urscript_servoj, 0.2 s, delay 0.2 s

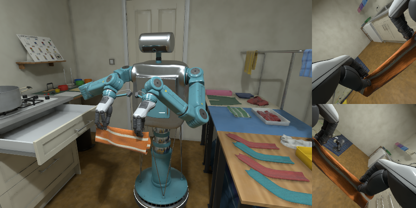R joints 80 27 -68 108 37 -93 68, 561 -88 998, 11 0 -99, 99 0 11, 0, tips 13 35 125, 21 49 125, 3 51 126. L joints 60 13 -41 108 16 -105 44, 560 89 997, 11 0 -99, -99 0 -11, 0, tips 16 -37 125, 22 -52 125, 4 -52 125. Torso joints 280. Base. Camera 1145 380 1322, -90 -33 -29, -35 94 0
servoj([1.4031, 0.4784, -1.1792, 1.8831, 0.6459, -1.6270, 1.1801]) # right
rq_move(255) # right
set_thumb([0.013, 0.035, 0.125]) # right
set_index([0.021, 0.049, 0.125]) # right
set_middle([0.003, 0.051, 0.126]) # right
servoj([1.0395, 0.2306, -0.7100, 1.8840, 0.2756, -1.8305, 0.7733]) # left
rq_move(255) # left
set_thumb([0.016, -0.037, 0.125]) # left
set_index([0.022, -0.052, 0.125]) # left
set_middle([0.004, -0.052, 0.125]) # left
set_torso([0.280])
set_base([0.000, 0.000, 0.0000])

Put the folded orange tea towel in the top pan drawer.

servoj([1.4027, 0.4795, -1.1787, 1.8829, 0.6466, -1.6266, 1.1791]) # right
set_thumb([0.018, 0.060, 0.116]) # right
set_index([0.019, 0.034, 0.119]) # right
set_middle([0.004, 0.043, 0.122]) # right
set_thumb([0.017, -0.059, 0.116]) # left
set_index([0.020, -0.040, 0.119]) # left
set_middle([0.004, -0.046, 0.122]) # left
set_base([0.050, 0.004, -0.1742])
